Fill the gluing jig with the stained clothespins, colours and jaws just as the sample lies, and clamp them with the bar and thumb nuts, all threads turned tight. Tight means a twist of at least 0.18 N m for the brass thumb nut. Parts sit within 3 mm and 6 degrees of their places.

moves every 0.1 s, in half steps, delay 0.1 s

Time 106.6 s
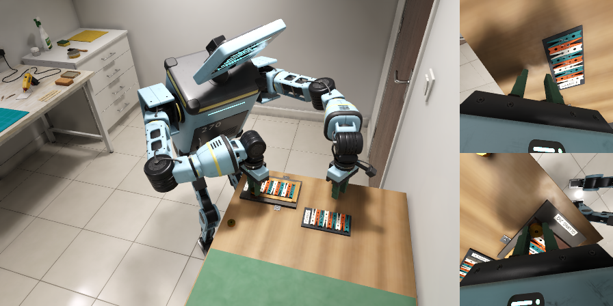C538 R508722473500600499444501583025e433680456 L579715457500600500423500436034e577660534

hold
R500500500501450501511
R500500500501402501500
R500500500500384500500e496492498
R500500500501384499500
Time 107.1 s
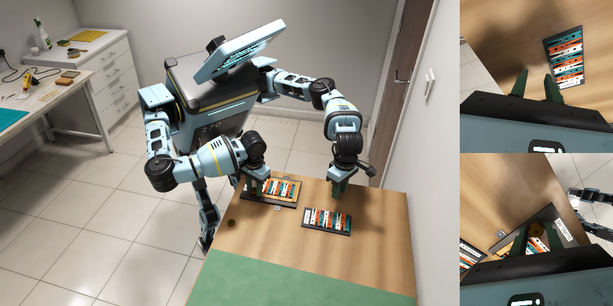C538 R508722472500600500413500550036e433680456 L579715457500600500423500436034e577660534

R499500501500382500500
R500500500500382500500
R500500500500384500500
R500500500500384500500
R500500500500382500500
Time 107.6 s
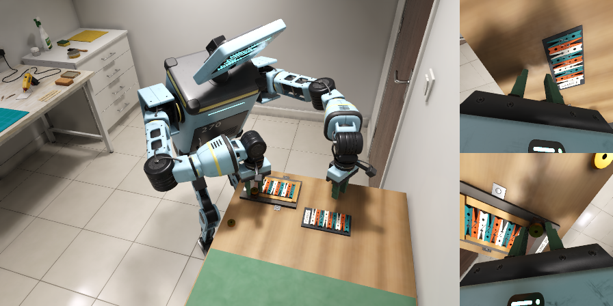C538 R508722473500600500411500455036e433679456 L579715457500600500423500436034e577660534

R500500500501382499500
R500500500501384499500
R499500499500384500500e496492498
R500500500500382500500
R500500500500382500500
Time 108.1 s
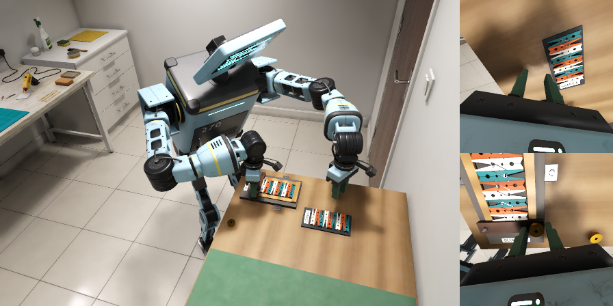C538 R508722472500600500499500400036e433679456 L579715457500600500423500436034e577660534

R500500500501382499500
R500500500501384499500
R500500500500384500500
R500500500500382500500
R500500500500382500500
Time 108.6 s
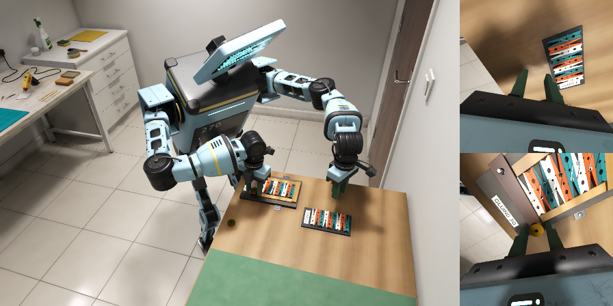C538 R508722472500600500589500454036e433678456 L579715457500600500423500436034e577660534

R500500500501384499500e500494500
R500500500501384499500
R500500500500384500500
R500502500500382500500
R500500500500382500500
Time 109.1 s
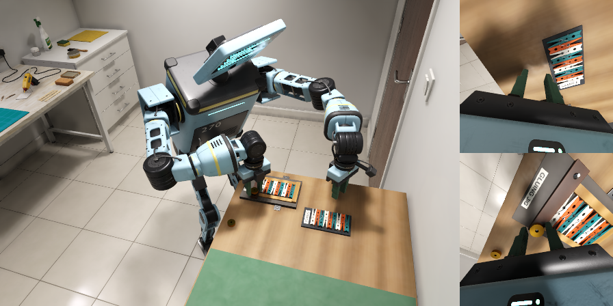C538 R508722472500600500582500557036e433678456 L579715457500600500423500436034e577660534

R500500500501384499500
R500500500501400499480
R500500500500480500500
R501500499499566501500e503494500
R501500499499608501500
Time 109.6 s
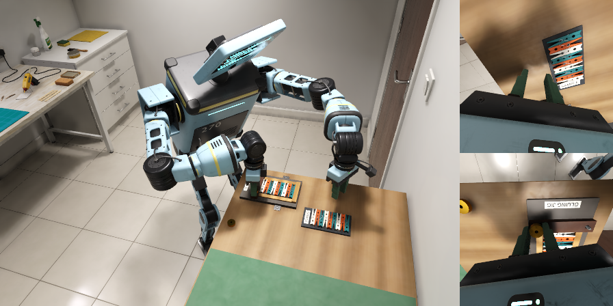C538 R508722473500600500524500597025e433678456 L579715457500600500423500436034e577660534

R500500497499618501500
R500500497499620501500
R500500497499618501500
R500500497499618501500
R500500497499618501500e500494500
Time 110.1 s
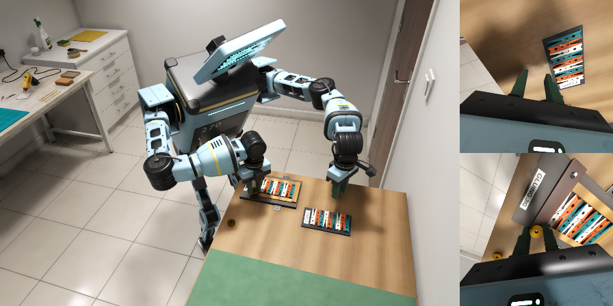C538 R508722473500600501597500524025e433679456 L579715457500600500423500436034e577660534

R499500496499618501500
R497500497499618501500
R497500497500618503500
R497500497500618503500
R497500497500618503500
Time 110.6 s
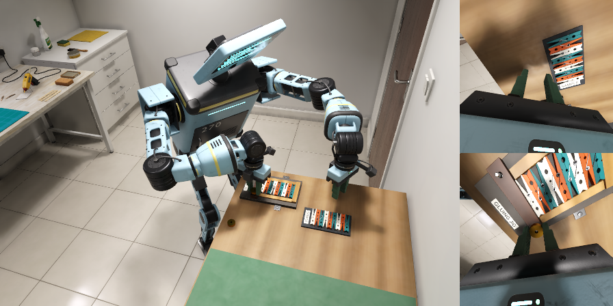C538 R508722473501600500573499432025e433679456 L580715457500600500423500436034e577660534

R497500497500618503500
R496500498500618503500e503496500
R496500498500618503500
R497500500503618503500
R497500500503618503500
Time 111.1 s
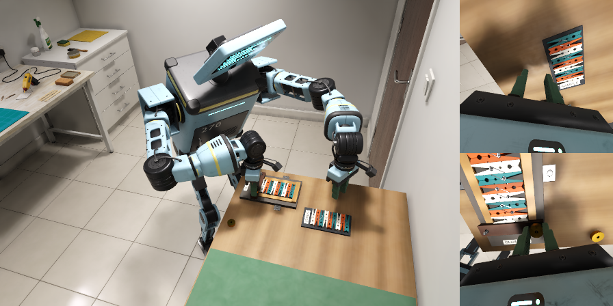C538 R508722473501600499473499404025e433679456 L579716457500600500423500436034e577660534

R497500500501616501500
R497500500501616501500
R497500500501618501500e500496500
R497500500501618501500
R499500501501618501500
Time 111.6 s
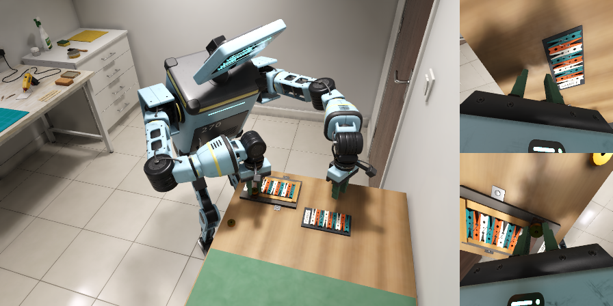C538 R508722472500600500402500480025e433679456 L579715457500600500423500436034e577660534

R499500501501618501500
R499500501501616501500
R500500500501608501500
R500500500501568501500
R500500500501526501500
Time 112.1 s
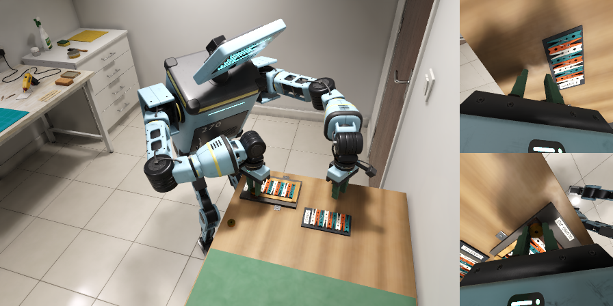C538 R508722472500600499436501577025e433680456 L579715457500600500423500436034e577660534

hold
hold
R500500500501450501511
R500500500501402501500
R500500500501384501500
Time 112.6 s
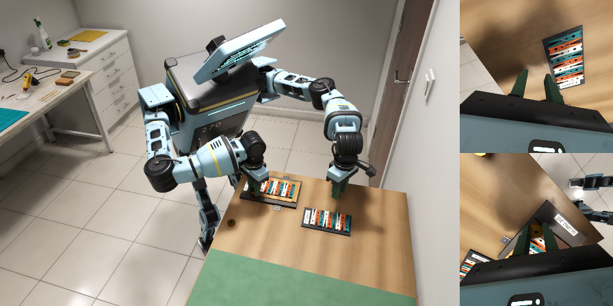C538 R508722472500600500426500567033e433680456 L579715457500600500423500436034e577660534

R500500500500384500500e499490499
R499500501500382500500
R499500501500382500500
R500500500501384499500
R500500500501384499500
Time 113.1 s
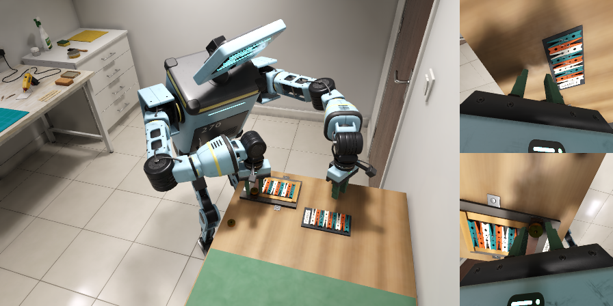C538 R508722473500600500406500465036e433679456 L579715457500600500423500436034e577660534

R500500500500382500500
R500500500500382500500
R500500500500384500500
R500500500501384499500
R500500500501382499500e500492500
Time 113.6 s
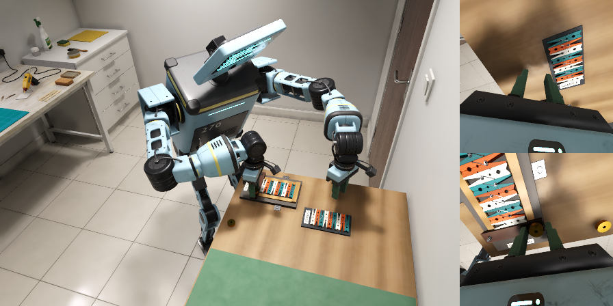C538 R508723473500600500488500401036e433679456 L579715457500600500423500436034e577660534

R499500499500382500500
R500498500499384499500
R500500500501384499500
R501500499501382499500
R500502500500382500500
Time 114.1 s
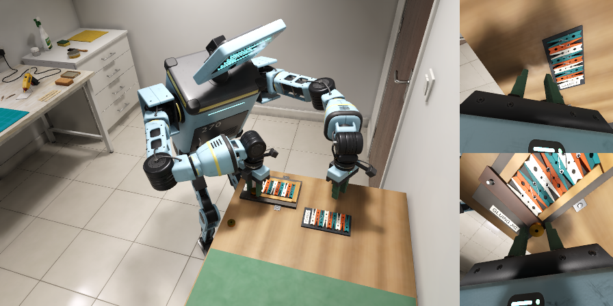C538 R508722472500600500583500444036e433678456 L579715457500600500423500436034e577660534

R500500500500384500500
R500500500500384500500
R500500500500382500500
R500500500500382500500e503492500
R500500500501382499500
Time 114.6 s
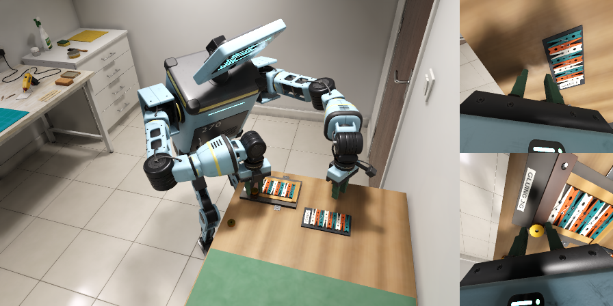C538 R508722472500600500592500539036e433679456 L579715457500600500423500436034e577660534

R500500500501384499500
R500500500500384500500
R500500500500398500480
R500500500500480500500
R500500500500568500500
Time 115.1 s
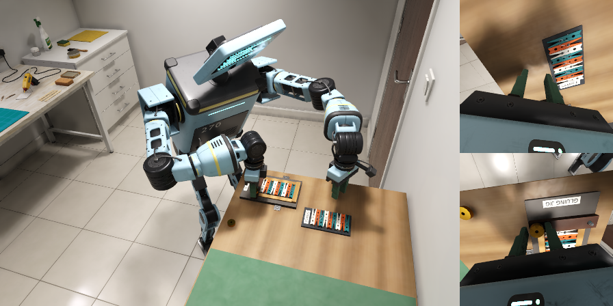C538 R508722473500600500510500599026e433678456 L579715457500600500423500436034e577660534

R499500499499610501500
R500500497499618501500e500494500
R500500497499618501500
R500500497499618501500
R499500499499616501500
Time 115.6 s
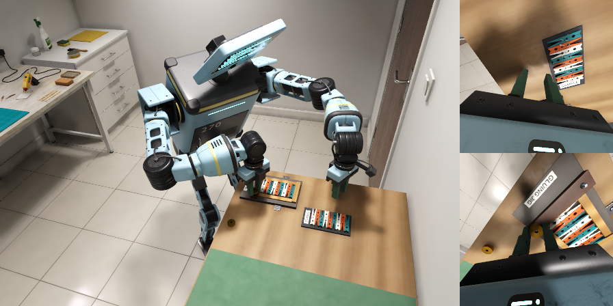C538 R508722473500600500590500544025e433678456 L579715457500600500423500436034e577660534

R499500499499616501500
R499500499500618503500
R497500497500618503500
R497500497500618503500e503496500
R497500497500618503500
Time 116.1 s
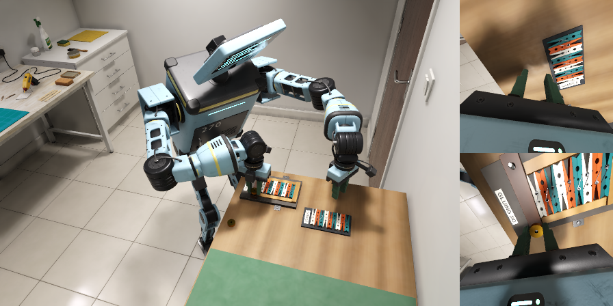C538 R508722473501600500580499441025e433679456 L579715457500600500423500436034e577660534

R497500497501618501500
R499500499501618501500
R497500500501618501500
R497500500501616501500e500496500
R497500500501616501500
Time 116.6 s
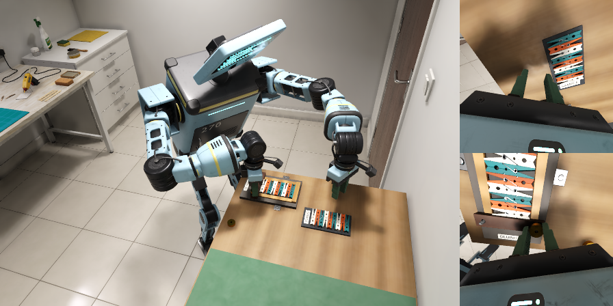C538 R508723473501600500483500401025e433679456 L579715457500600500423500436034e577660534

R497500500501618501500
R497500500501618501500
R497500500501616501500
R497500500501616501500
R497502500501618501500
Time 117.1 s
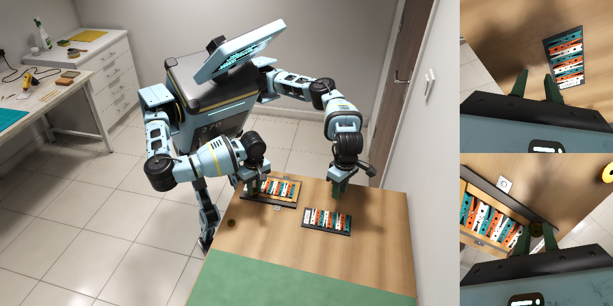C538 R508723472501600500405500469025e433680456 L579715457500600500423500436034e577660534

R497502500501618501500
R499502501501618501500e500498500
R499502501501618501500
R500502500501608501500
R500502500501568501500
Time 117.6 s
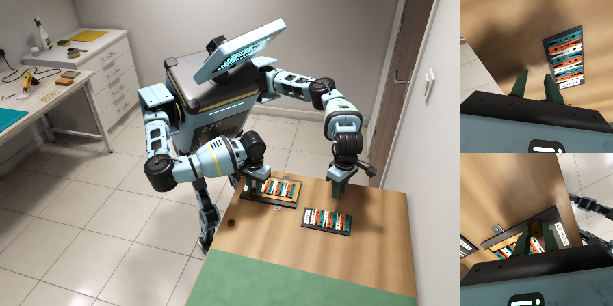C538 R508723473501600499429501571025e433680456 L579715457500600500423500436034e577660534

hold
R500502500501504501500
hold
R500500500501492501511
R500500500501452501500
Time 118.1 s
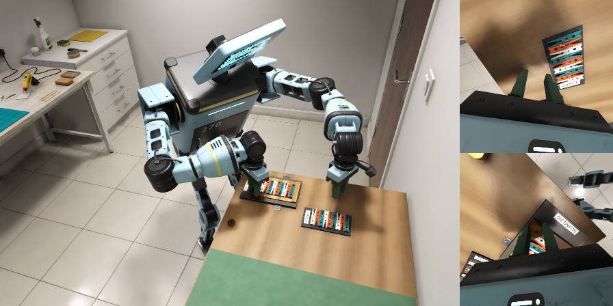C538 R508723473500600499444501583025e433680456 L579715457500600500423500436034e577660534

R500500500501410501500
R500500500500390500500
R500500500501386499500
R500500500501386499500
R500500500500388500500
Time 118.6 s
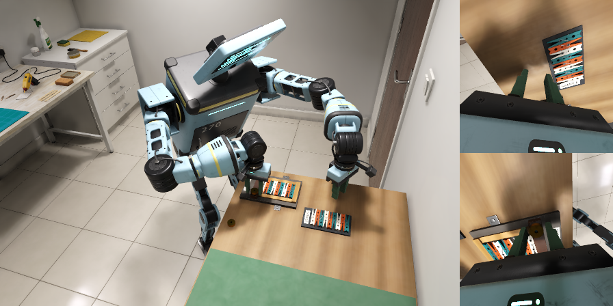C538 R508723473500600500402500521036e433680456 L579715457500600500423500436034e577660534

R500500500500388500500e499492499
R500500500500386500500
R499500499501386499500
R500498500501386499500
R500500500501386499500
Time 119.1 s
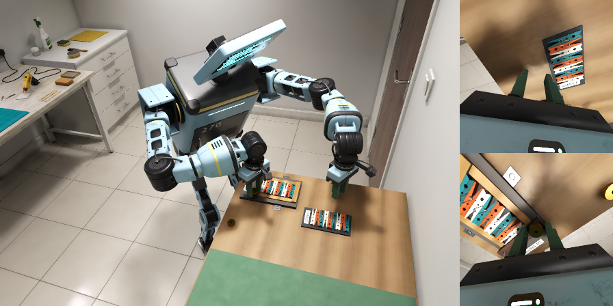C538 R508723472500600500434500425036e433679456 L579715457500600500423500436034e577660534

R500500500499386499500
R500500500499386499500
R500500500500386500500
R500500500500388500500e500494500
R500500500501388499500
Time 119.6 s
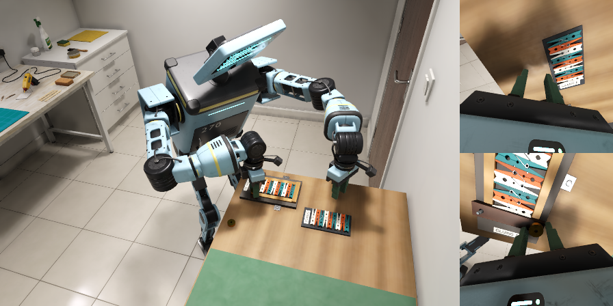C538 R508723472500600500534500406036e433679456 L579715457500600500423500436034e577660534

R500500500501386499500
R500502500500386500500
R500500500500386500500
R500500500500386500500
R500500500500386500500
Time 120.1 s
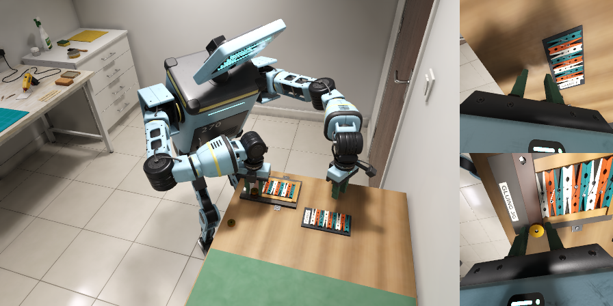C538 R508723472500600500599500484036e433679456 L579715457500600500423500436034e577660534

R500500500500386500500e503492500
R500500500500398500480
R500500500500474500500
R500500500500564500500
R499500499500610500500
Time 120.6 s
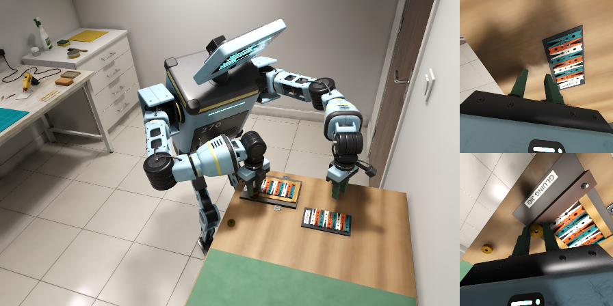C538 R508723473500600500585500553025e433678456 L579715457500600500423500436034e577660534

R499500499500618500500
R499500499500620500500
R499500499501620501500e500496500
R499500499501620501500
R499500499500620503500
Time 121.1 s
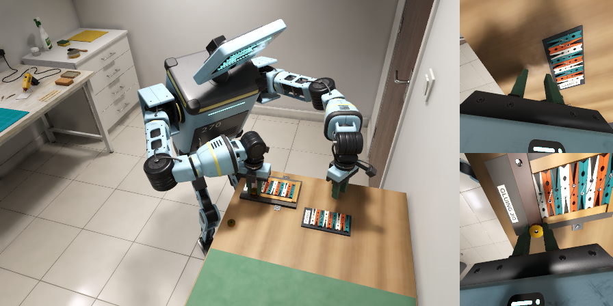C538 R508723473500600500591500459025e433679456 L579715457500600500423500436034e577660534

R499500499500620503500
R499500499500618503500
R497500500501618501500
R497500500501620501500
R497500500500620503500e503496500
